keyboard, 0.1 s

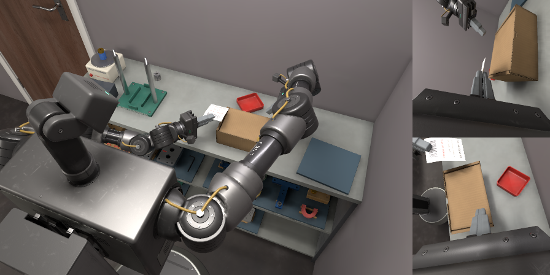R 210 972 851, -49 85 19, 37 0 93, 0. L -19 974 825, 86 10 51, -5 99 -13, 0. Base. Camera 1123, -3 80 60, 100 4 0

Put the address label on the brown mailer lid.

L> d23 f2 s6 i1 x1
